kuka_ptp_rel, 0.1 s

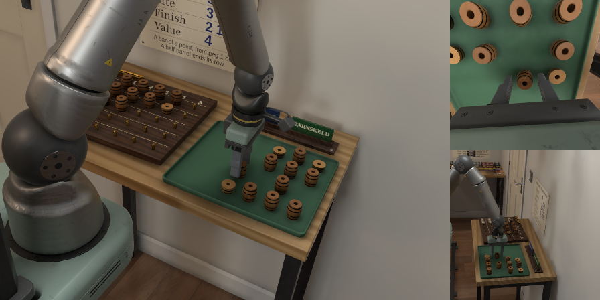R joints 29 29 5 125 -6 27 -111, 415 -169 895, 0 0 -100, -100 -4 0, 46. Torso joints 558. Base. Camera -352 -443 1526, 75 31 -59, 44 -89 9

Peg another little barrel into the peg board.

PTP_REL {A1 0.00, A2 0.24, A3 -0.04, A4 0.10, A5 -0.06, A6 -0.36, A7 0.03}
